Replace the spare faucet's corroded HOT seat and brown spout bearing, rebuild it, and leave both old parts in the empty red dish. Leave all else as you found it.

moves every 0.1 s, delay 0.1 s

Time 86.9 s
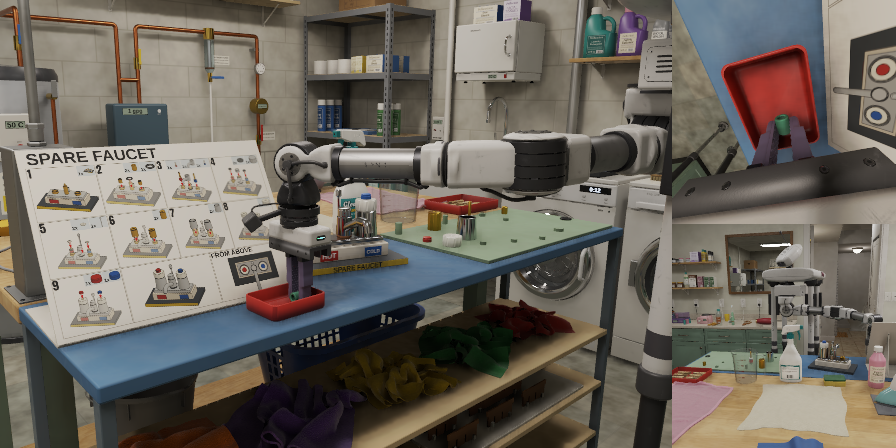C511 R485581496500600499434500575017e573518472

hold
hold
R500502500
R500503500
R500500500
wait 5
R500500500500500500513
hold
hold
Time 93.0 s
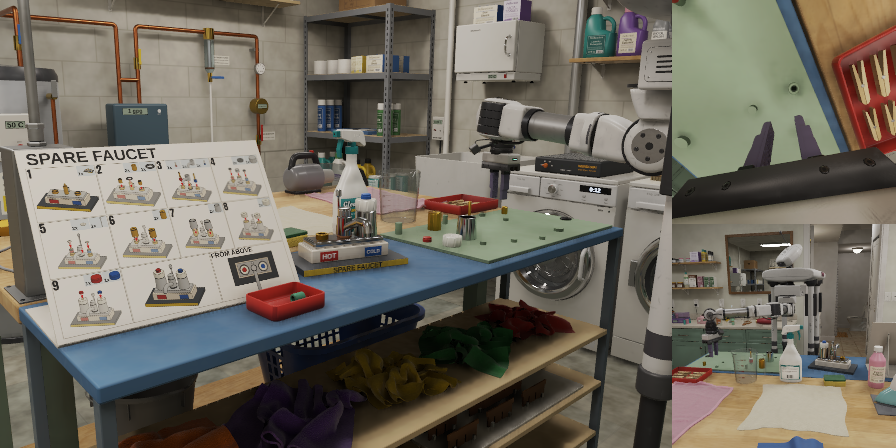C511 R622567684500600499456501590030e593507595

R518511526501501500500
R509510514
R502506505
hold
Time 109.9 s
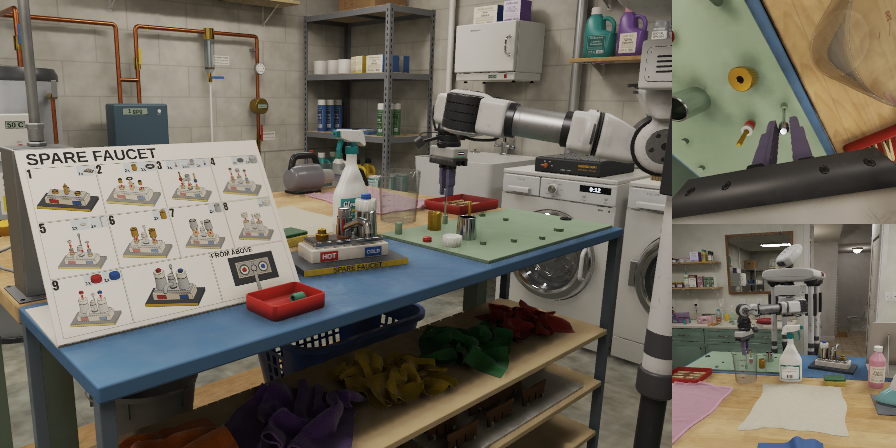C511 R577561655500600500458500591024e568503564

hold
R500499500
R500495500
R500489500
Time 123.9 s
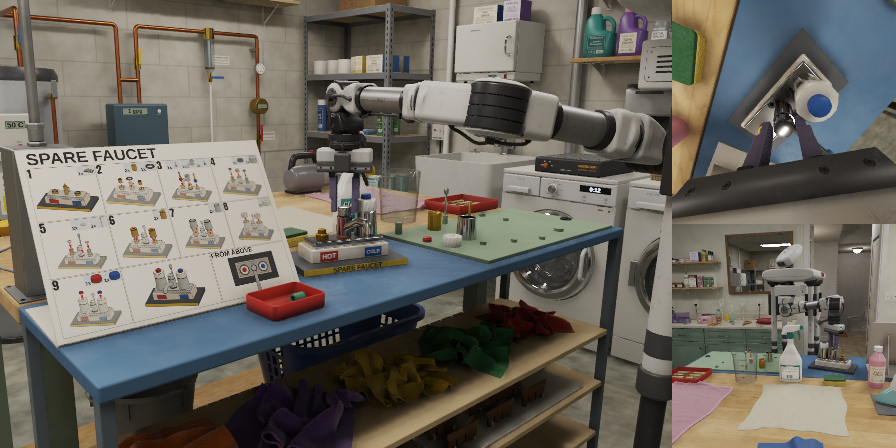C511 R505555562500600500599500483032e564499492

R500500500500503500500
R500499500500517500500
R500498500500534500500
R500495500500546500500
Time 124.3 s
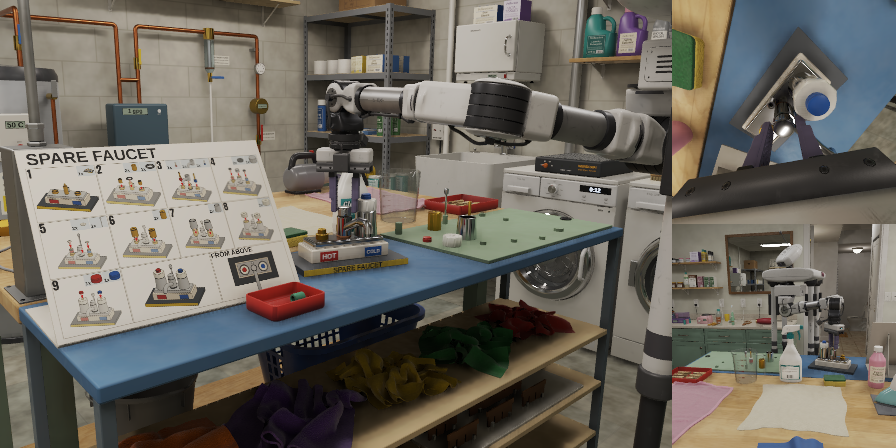C511 R505554562500600500596500473032e564500492

R500492500500552500500
R500490500500555500500e499503501
R500489500500555500500
R500490500500555500500
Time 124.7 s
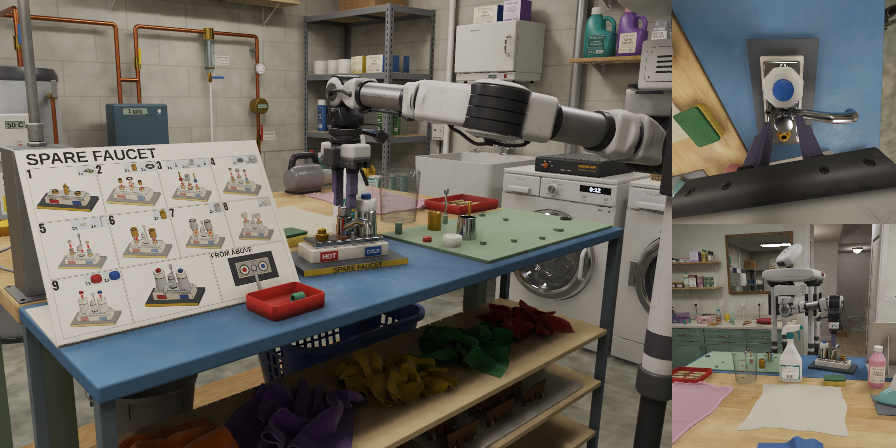C511 R505551562500600500552500414032e563500492

R500491500500555500500
R500494500500555500500
R500497500500555499500
R500499500500555499500
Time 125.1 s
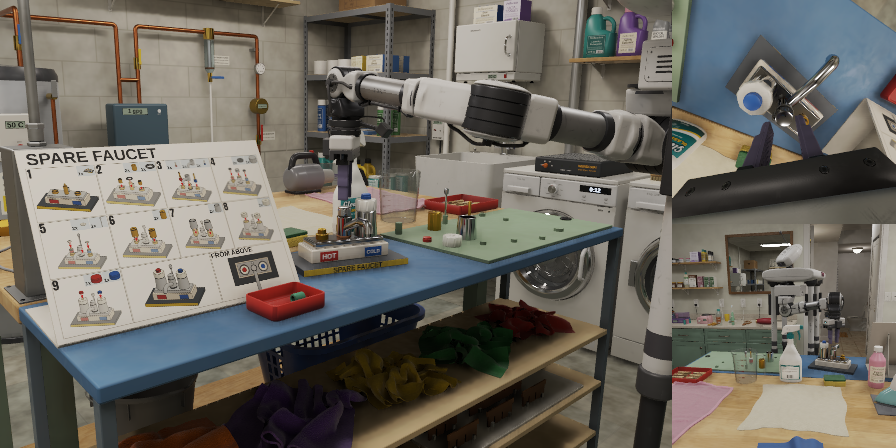C511 R505547562500600500472500404032e563500492

R500500500500555500500
R500500500500556500500
R500500500500555500500
R500500500500555500500
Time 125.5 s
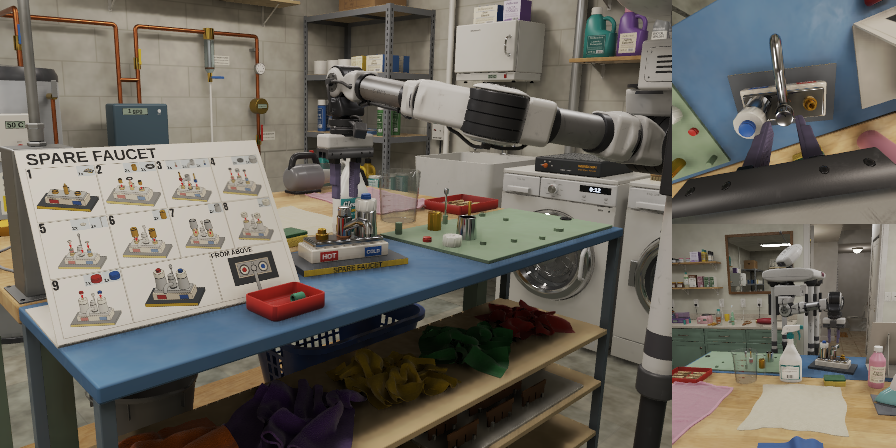C511 R505547562500600500410500457032e563502493

R500500500500555500500
R500502500500555499500
R500504500500555499500
R499507500500555500500
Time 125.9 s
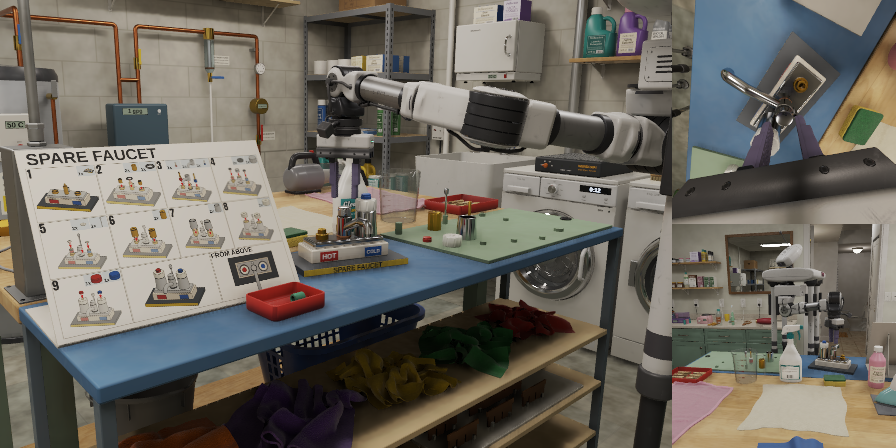C511 R505547562500600500407500537032e563503493

R500509500500555500500
R500510500500555500500
R500511500500555500500
R500510500500556500500
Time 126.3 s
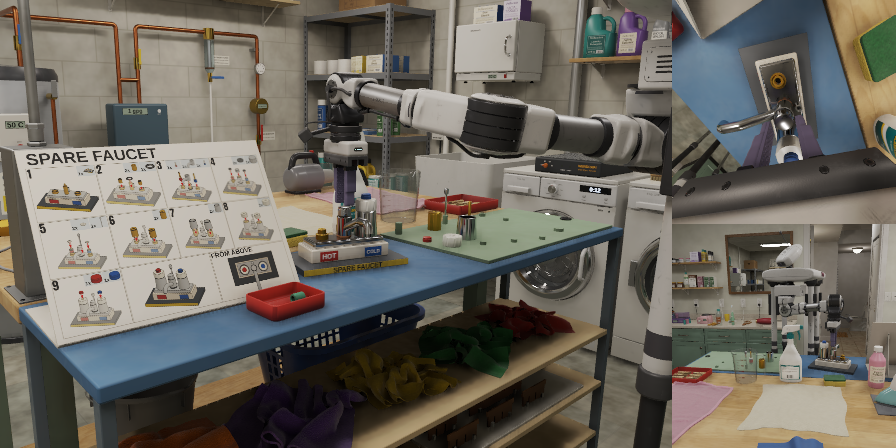C511 R505551562500600500465500594032e563506492

R500508500500554500500
R500504500500542500500
R500502500500529500468
R500501500500515500500
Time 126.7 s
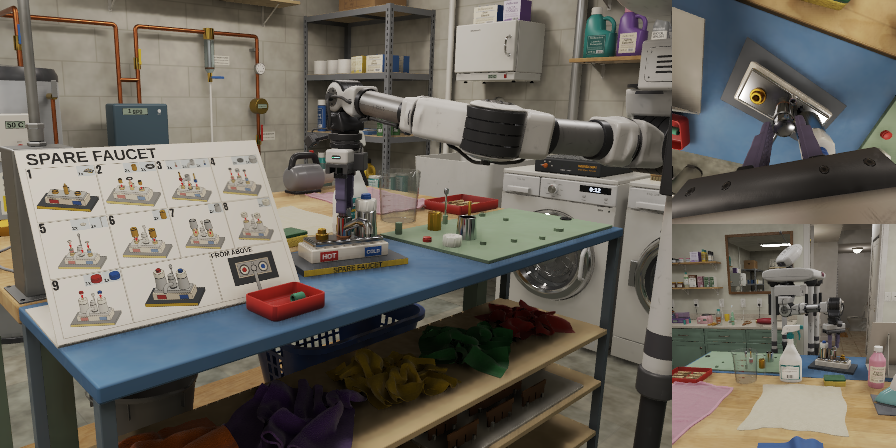C511 R505554562500600500539500592032e563508492

R500500500500505500500
R500500500
R500500500500497500500
R500500500500482500500e499504501
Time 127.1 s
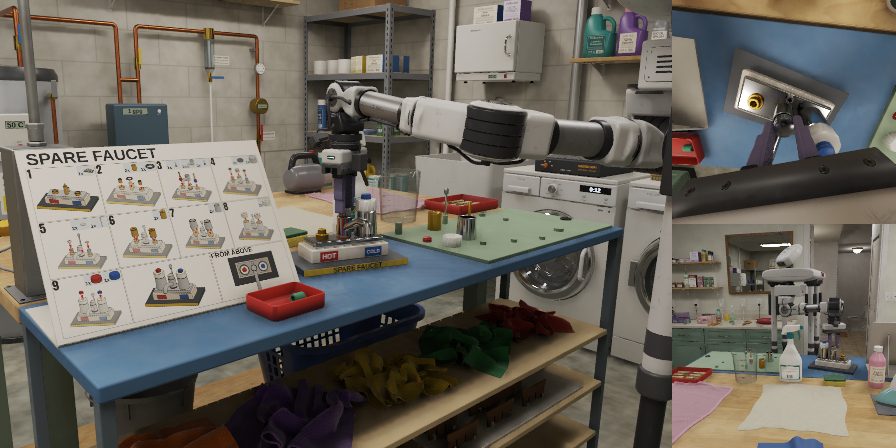C511 R505555562500600500551500586026e563508492

R500500500500466500500
R500500500500454500500
R500500500500448500500
R500500500500446500500
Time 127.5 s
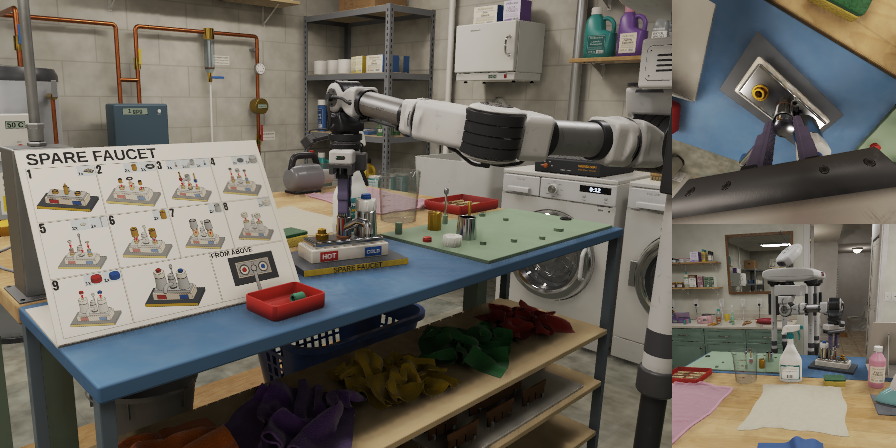C511 R505555562500600500509500600026e562509492

R500500500500445500500
R500500500500444500500
R500500500500445500500
R500500500500445500500
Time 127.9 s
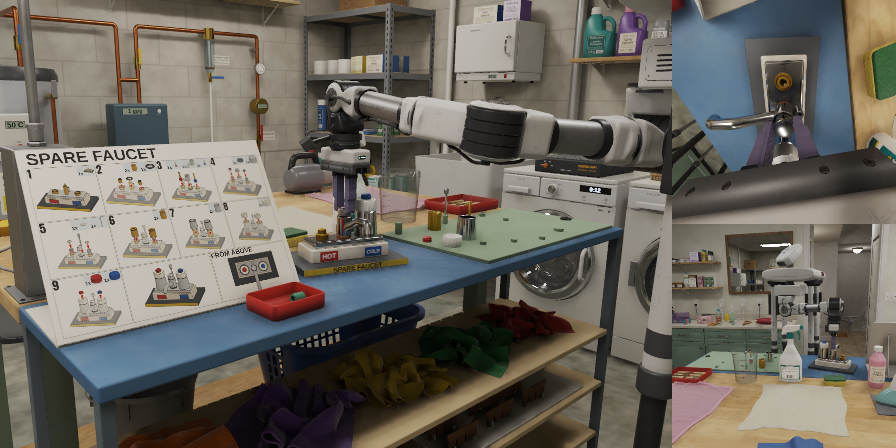C511 R505555562500600500433500574026e563508492

R500500500500445500500
R500500500500445500500
R500500500500445500500e500501500
R500500500500444500500
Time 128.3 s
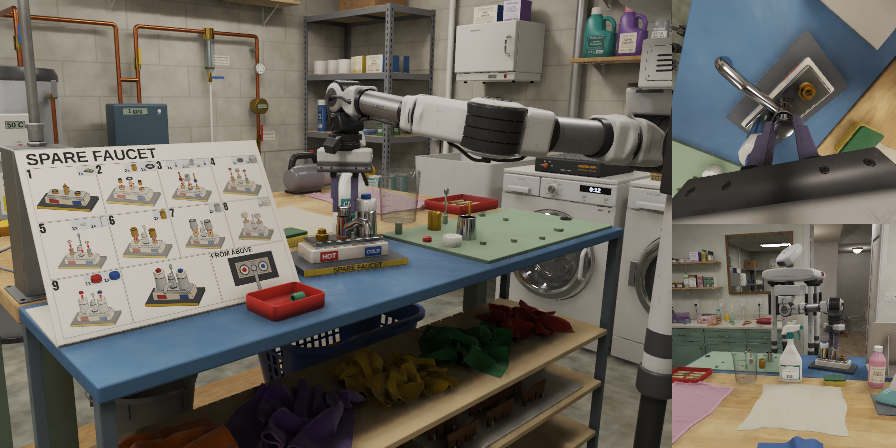C511 R505555562500600500400500500026e563507492

R500500500500444500500
R500500500499445500500
R500500500499445500500
R500500500500445500500
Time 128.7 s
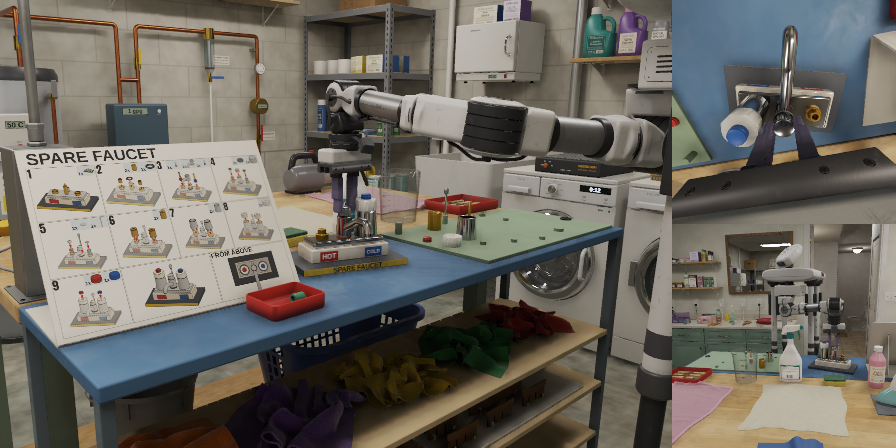C511 R505554562500600500433500426026e563506492

R500500500500445501500
R500500500500445501500e500501499
R500500500500445500500
R500500500500444500500
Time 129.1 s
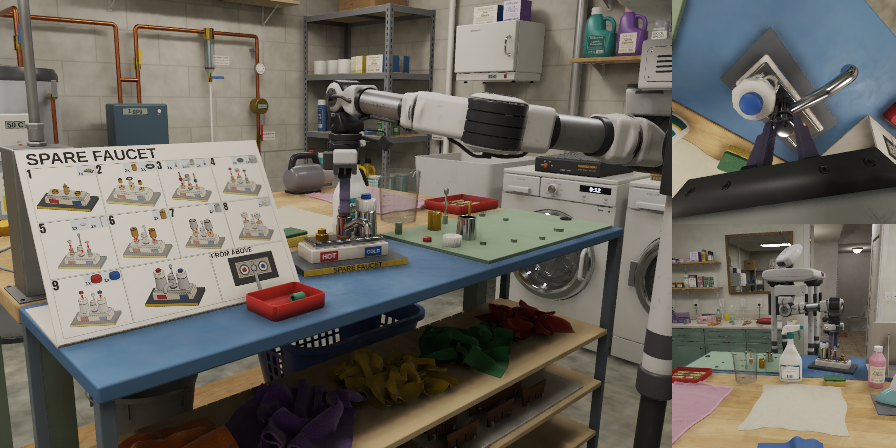C511 R505554562500600500509500400026e563505492

R500500500499444500500
R500500500499445500500
R500500500500447500500
R500500500500458500500
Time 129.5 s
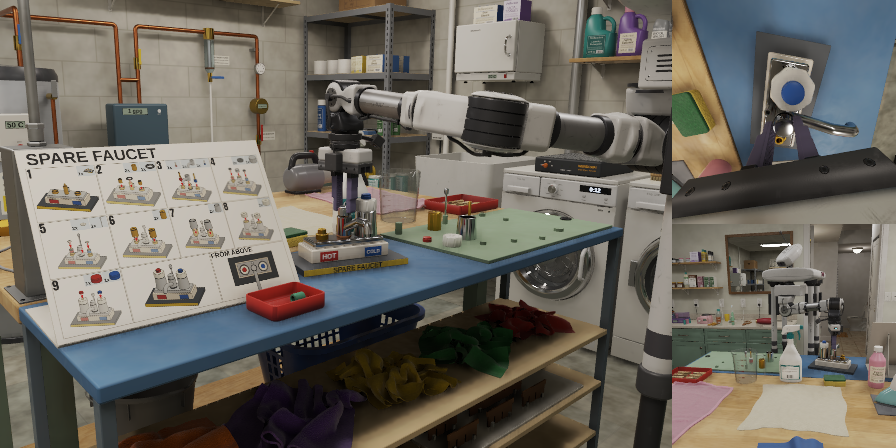C511 R505554562500600500580500440026e563504492

R500500500500471500500
R500500500500484500500
hold
hold
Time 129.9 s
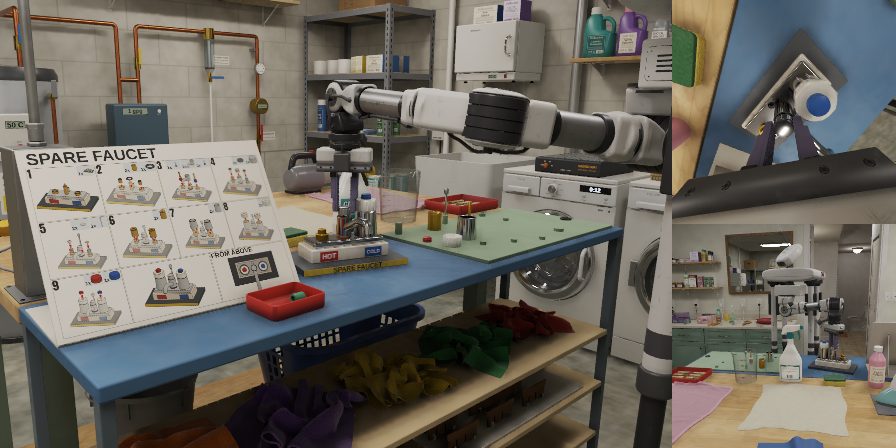C511 R505554562500600500599500483026e563503492

R500500500500500500510
R500500500500500500506
hold
hold
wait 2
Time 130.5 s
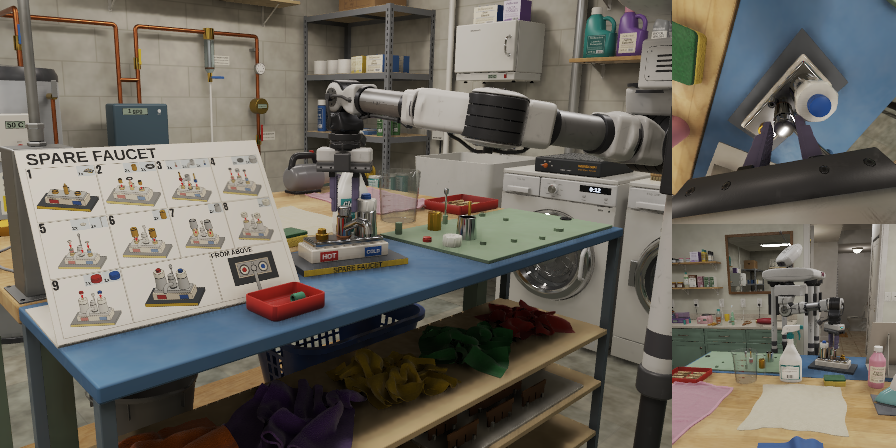C511 R505554562500600500599500483032e563503492

R500500500500503500500
R500499500500518500500
R500497500500535500500
R500494500500548500500
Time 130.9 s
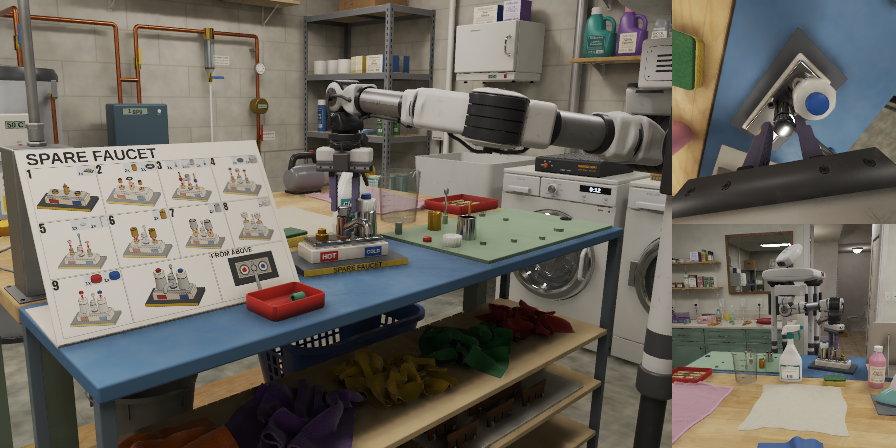C511 R505554562500600500596500472032e563503492

R500491500500554500500
R500489500500557500500
R500489500500557500500e499501502
R500490500500557500500
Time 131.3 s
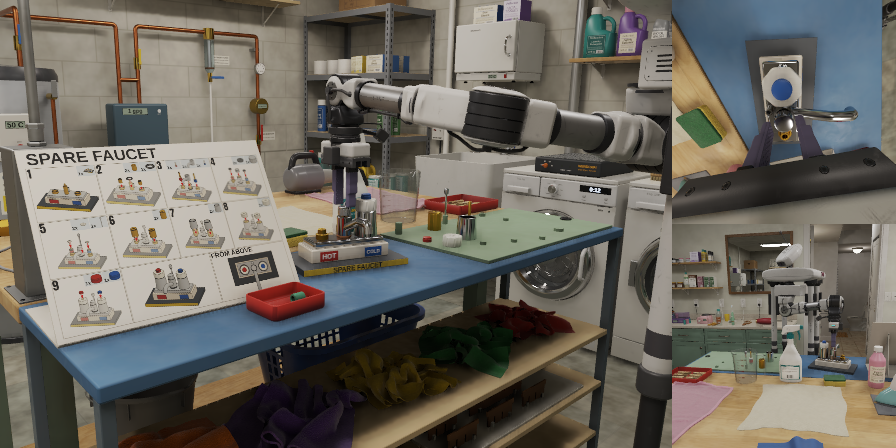C511 R505551562500600500549500413032e563502492

R500492500500558500500
R500495500500558500500
R500497500500557500500
R500499500500557500500
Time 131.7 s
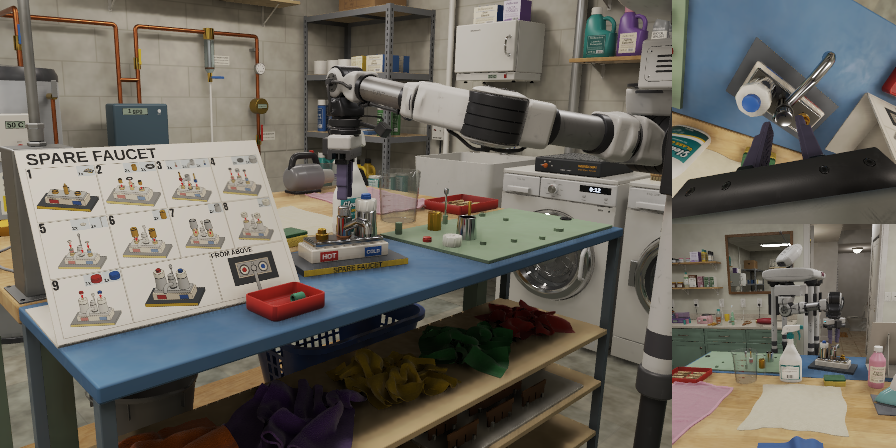C511 R505547562500600500465500406032e563503493

R500500500500557500500
R500500500500557499500
R500500500500557499500
R500501500500558500500
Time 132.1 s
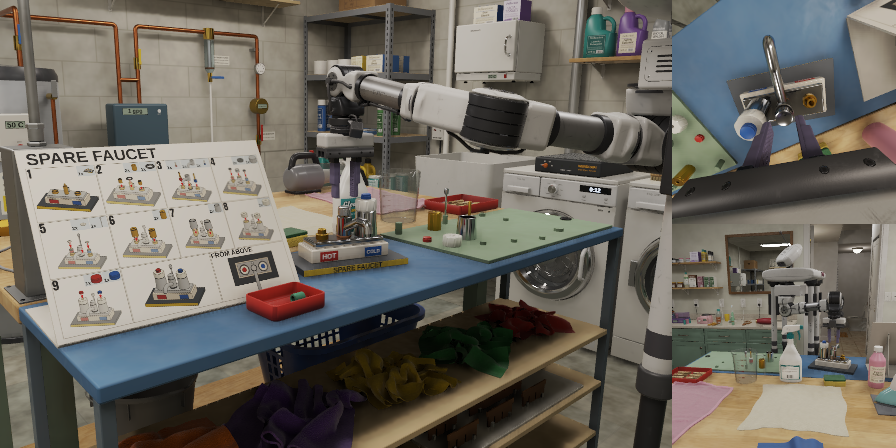C511 R505547562500600500406500465032e563503493

R500503500500558500500
R500512500500557500500
R500520500500555500500
R499518500500544500500
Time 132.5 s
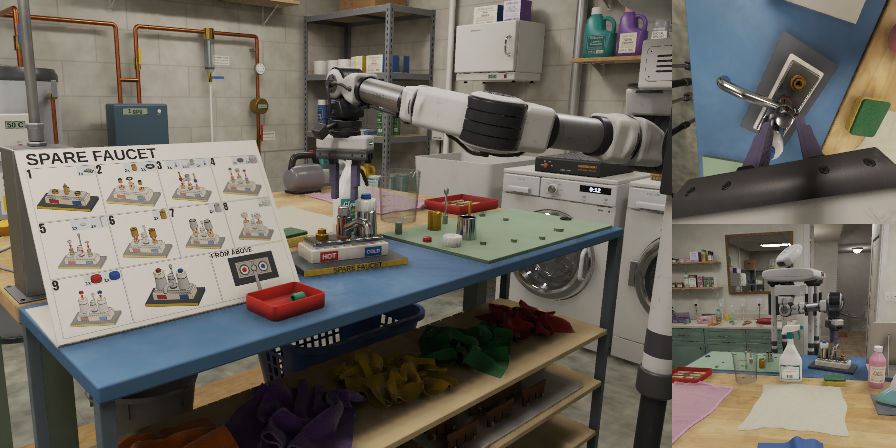C511 R505549562500600500413500549032e563505493

R500510500500530500468
R500504500500516500500
R500501500
hold
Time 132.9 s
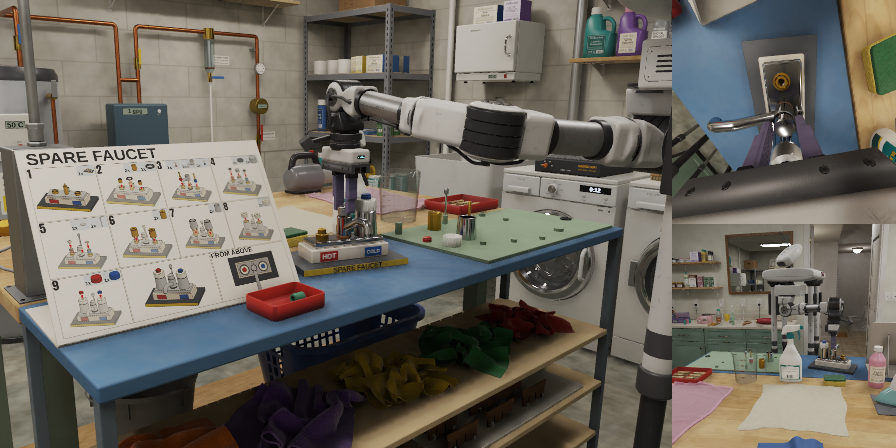C511 R505554562500600500446500584032e563508492

hold
hold
R500500500500497500500
R500500500500483500500e500503500
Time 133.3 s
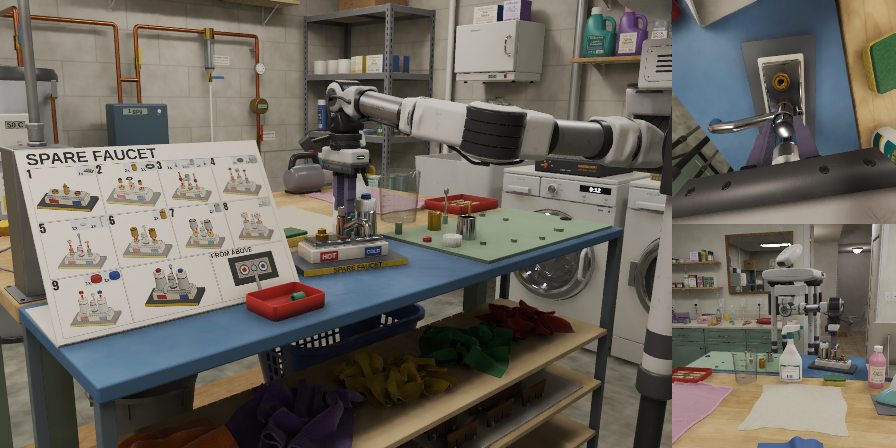C511 R505554562500600500446500584027e563508492

R500499500500466500500
R500499500500454500500
R500499500500448500500
R500499500500445500500
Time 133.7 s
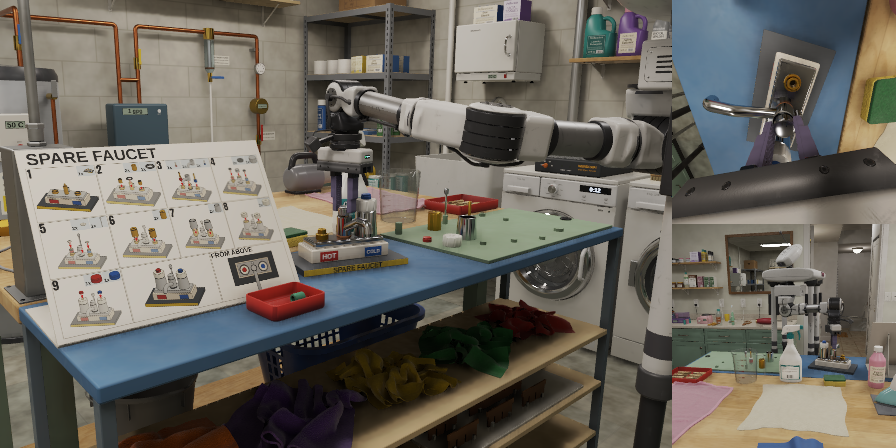C511 R505554562500600500415500553027e562509492

R500499500500444500500
R500499500500444500500e500501500
R500499500500445501500
R500498500500445501500
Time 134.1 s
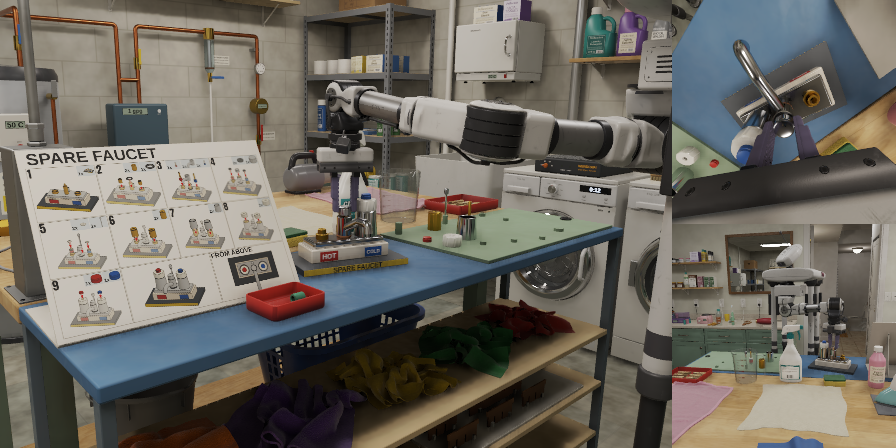C511 R505554562500600500404500473027e563508492

R500498500500444500500
R500498500500444500500
R500498500499444501500
R499498500499445501500
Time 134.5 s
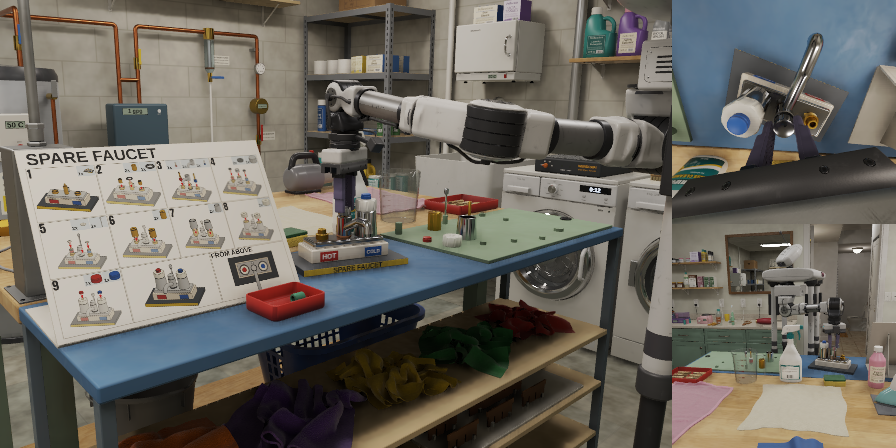C511 R505554562500600500456500410027e563507492

R499498500500445500500e500501500
R499498500500444500500
R500498500499444501500
R500497500499444501500
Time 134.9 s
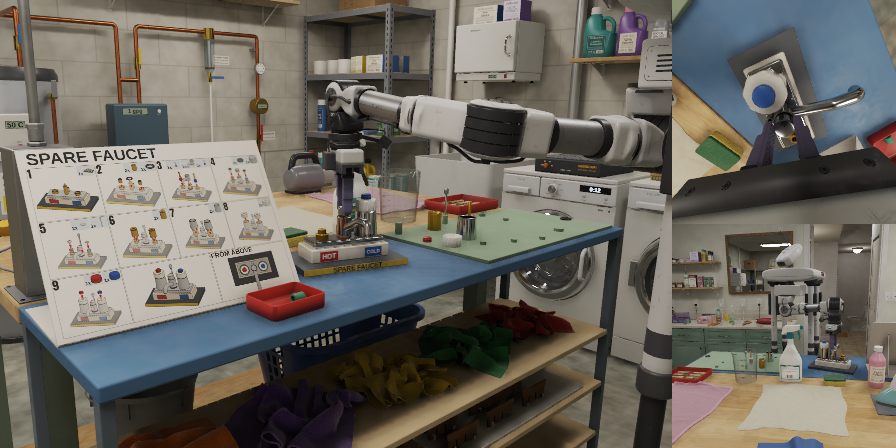C511 R505554562501600500537500407027e563507492

R500497500500445500500
R500497500500445500500
R500497500499445500500
R500497500500451500500
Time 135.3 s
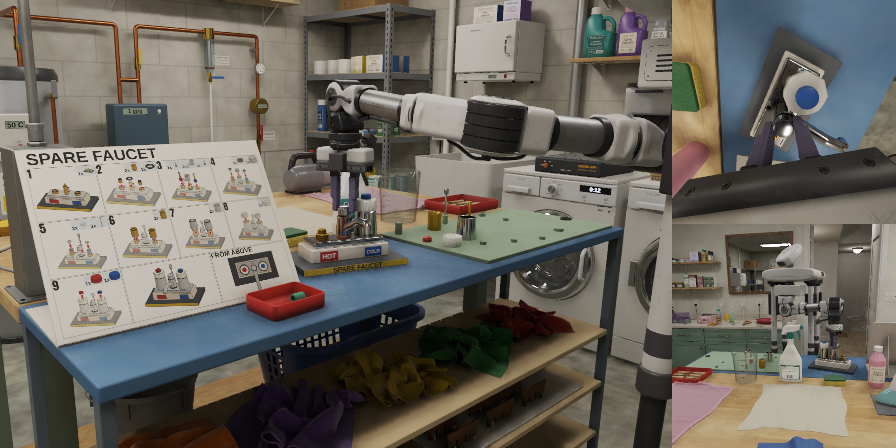C511 R505554562500600500594500465027e563506492

R500497500500460500500
R500500499500477500500
hold
R500501500500499500500
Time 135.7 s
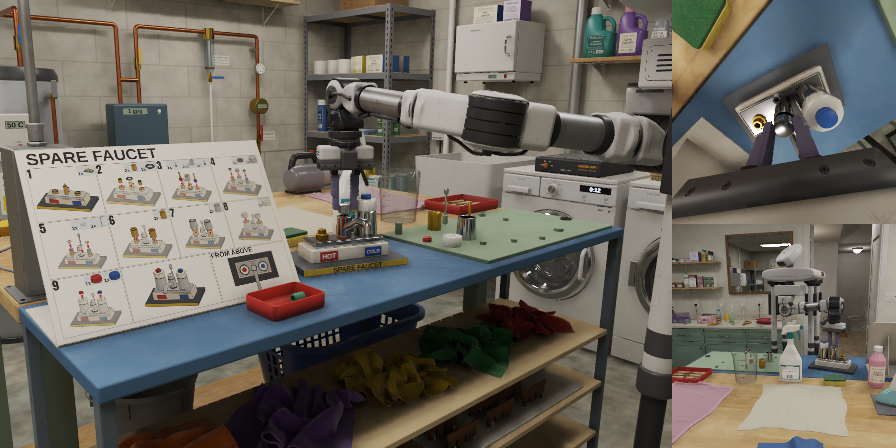C511 R505553562500600500598500522027e563504492

hold
R500500500
R500499500
R500493500e500499501
R500484500e500496502
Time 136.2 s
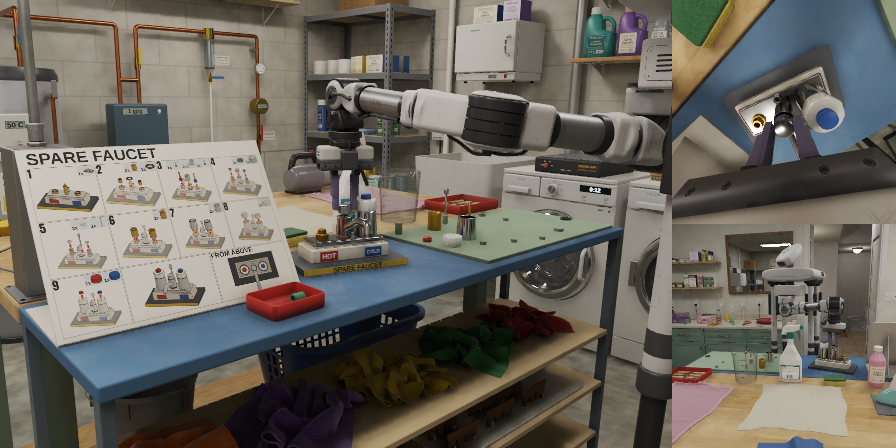C511 R505553562500600500597500523027e563504492

R501471500500501500500
R504463502500505500500e503474504
R515473508499520500500e504473503
R526488515499536500500
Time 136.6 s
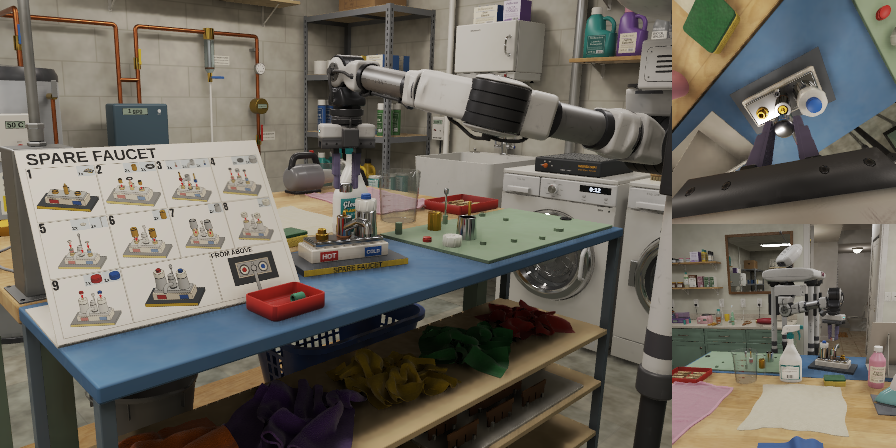C511 R507540563500600500599500516027e564498493

R533501519500546499500
R537508521500551499500
R538510521500553499500
R538510521500554499500
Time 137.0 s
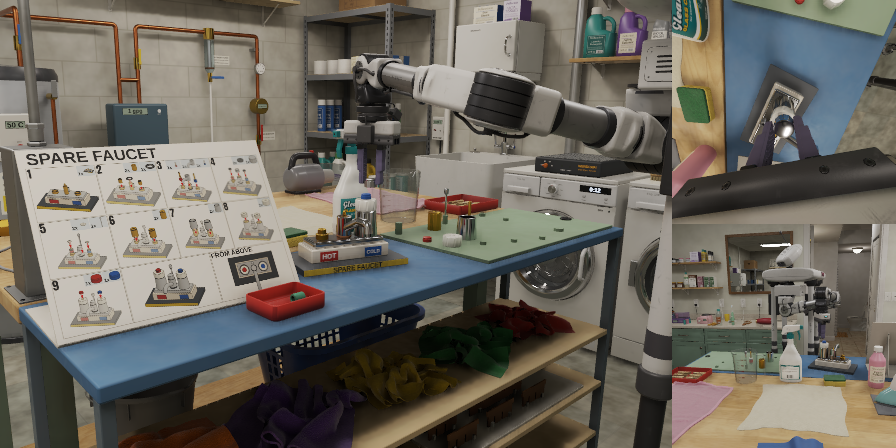C511 R521541571499600500585500448027e564496492

R538511522500554499500
R538511522500553499500
R539510522500553499500e495513508
R539511522500554499500e494515511
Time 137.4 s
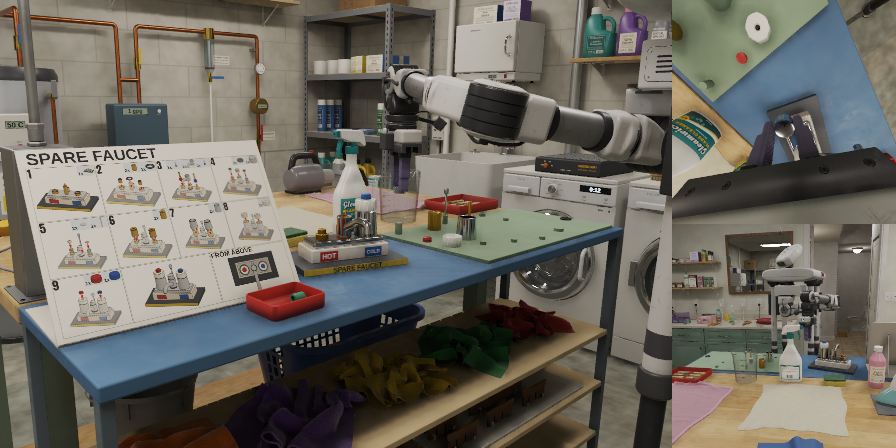C511 R538546581500600499521499402027e563500494

R538511522500553499500e494513513
R538511522500553499500e494512516
R538511522500554499500
R538511522500554499500
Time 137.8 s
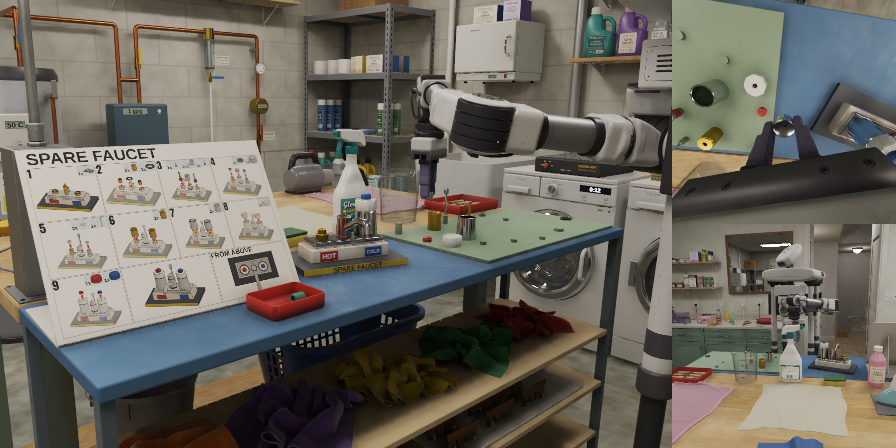C511 R555551590500600499443500418027e560506500

R538511522500553499500
R538511521500553500500
R538511521500553500500
R538511522500553499500
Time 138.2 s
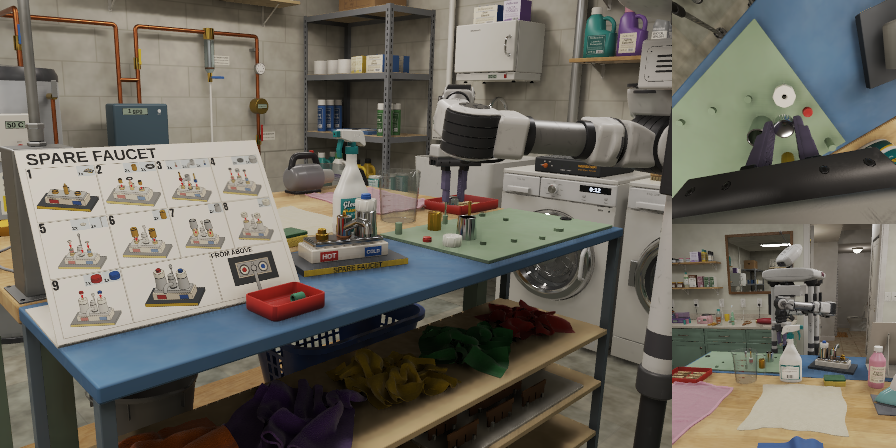C511 R572555600499600499401499485027e558509510

R538511522500554499500e498511532
R538512522500553499500e498513532
R536516521500550499500
R532521519500546499500
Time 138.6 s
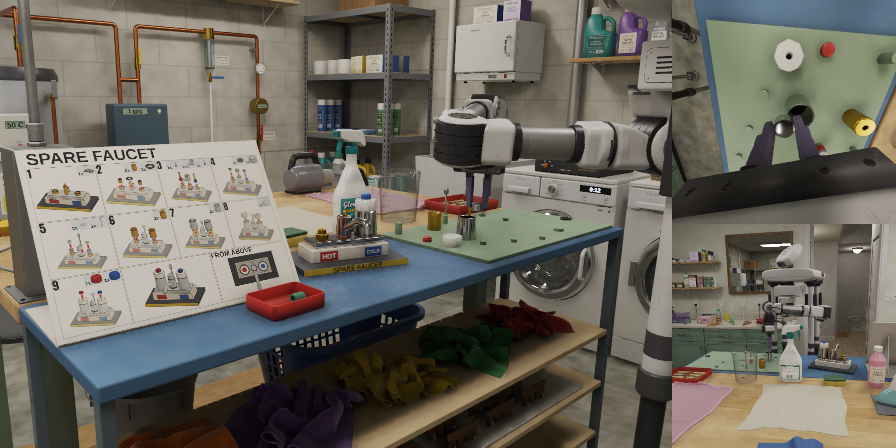C511 R589560610500600500420500561027e557514523

R525531514500535500500
R517536510501524500500
R509530505501513499500
R503520501
